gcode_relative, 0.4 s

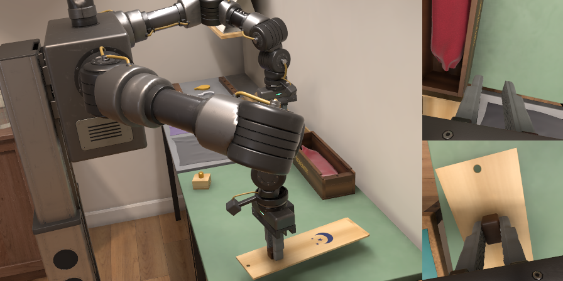R 353 -376 71, 0 0 -100, -13 99 0, 19. L 569 110 156, 3 1 -100, -100 8 -3, 25. Base. Camera 41 -1227 749, 20 89 -40, 96 -27 -10

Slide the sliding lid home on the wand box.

T1 G91 G1 X79.2 Y1.3 Z8.0 A0.0 B0.0 C22.7 S0.0
